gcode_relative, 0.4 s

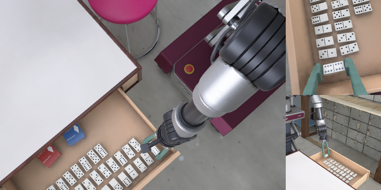R 636 71 667, 30 0 -95, 0 -100 0, 47. Camera 667 59 1674, -12 -14 -98, -76 65 0

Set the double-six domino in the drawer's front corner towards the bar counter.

G91 G1 X-8.2 Y7.1 Z-24.8 A0.0 B-0.5 C0.1 S44.5
